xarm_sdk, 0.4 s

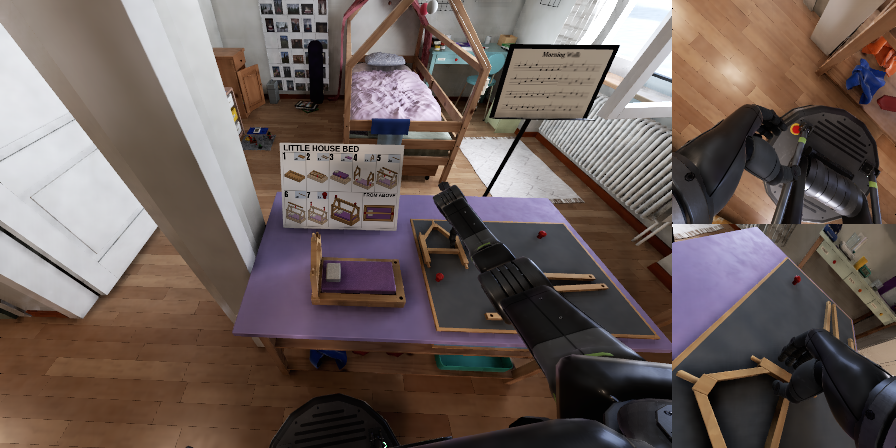R 538 -502 792, 1 0 -100, -18 -98 0, 31, tips 12 24 124, 21 70 126, 4 70 125, -12 70 122, -28 73 109. L 69 258 510, -6 -76 -65, -42 -57 71, 60, tips 15 -9 124, 21 -84 126, 4 -84 125, -12 -85 122, -28 -87 109. Base. Head -8 46. Camera 74 -12 1437, 68 -10 -73, -14 -99 0
right.set_servo_cartesian([538.2, -502.5, 792.4, -179.9, -0.4, -10.1])
right.set_gripper_position(273)
right.move_thumb(12.4, 24.1, 124.3)
right.move_index(21.2, 70.0, 125.5)
right.move_middle(3.8, 69.9, 125.3)
right.move_ring(-12.2, 70.5, 121.6)
right.move_little(-27.7, 72.5, 109.3)
left.set_servo_cartesian([68.5, 258.2, 510.1, 132.5, -16.6, -19.5])
left.set_gripper_position(533)
left.move_thumb(14.8, -9.2, 124.2)
left.move_index(21.0, -84.5, 125.7)
left.move_middle(4.1, -84.2, 125.4)
left.move_ring(-12.4, -84.9, 121.6)
left.move_little(-27.9, -86.9, 109.0)
base.move(0.0, 0.0, 0.0)
head.move(-8.0, 46.0)

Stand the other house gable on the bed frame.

right.set_servo_cartesian([538.0, -501.8, 784.9, -179.9, -0.6, -10.1])
right.set_gripper_position(271)
right.move_thumb(12.3, 24.3, 124.3)
right.move_index(21.0, 69.5, 126.1)
right.move_middle(4.3, 69.7, 125.3)
right.move_ring(-12.0, 70.9, 121.3)
right.move_little(-27.4, 72.4, 108.9)
left.set_servo_cartesian([68.6, 258.2, 510.1, 132.5, -16.6, -19.5])
left.set_gripper_position(535)
left.move_thumb(14.8, -8.9, 124.2)
left.move_index(21.0, -84.3, 125.6)
left.move_middle(4.1, -84.0, 125.4)
left.move_ring(-12.5, -84.7, 121.6)
base.move(0.1, -0.1, 0.0)
